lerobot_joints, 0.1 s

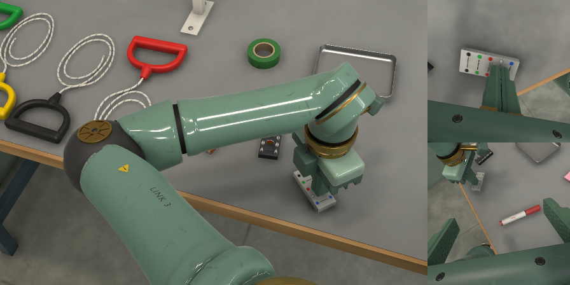R joints 84 38 -53 133 -127 88 3, 422 -21 247, 29 68 -67, 89 -45 -8, 110. L joints 81 56 -80 122 -139 110 -21, 428 234 34, 1 0 -100, -78 -63 -1, 0. Torso joints 253. Camera -36 241 782, 55 19 -81, 24 -97 -6
{"right_j1.pos": 84.1, "right_j2.pos": 38.3, "right_j3.pos": -53.4, "right_j4.pos": 133.2, "right_j5.pos": -127.2, "right_j6.pos": 87.8, "right_j7.pos": 3.3, "right_grip.pos": 100, "left_j1.pos": 81.1, "left_j2.pos": 55.8, "left_j3.pos": -79.6, "left_j4.pos": 122.0, "left_j5.pos": -139.0, "left_j6.pos": 110.0, "left_j7.pos": -21.4, "left_grip.pos": 0, "t1.pos": 252.8}

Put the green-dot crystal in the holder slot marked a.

{"right_j1.pos": 84.1, "right_j2.pos": 38.3, "right_j3.pos": -53.4, "right_j4.pos": 133.2, "right_j5.pos": -127.2, "right_j6.pos": 87.8, "right_j7.pos": 3.3, "right_grip.pos": 100, "left_j1.pos": 82.3, "left_j2.pos": 55.9, "left_j3.pos": -79.3, "left_j4.pos": 122.5, "left_j5.pos": -138.4, "left_j6.pos": 111.2, "left_j7.pos": -21.7, "left_grip.pos": 0, "t1.pos": 252.8}
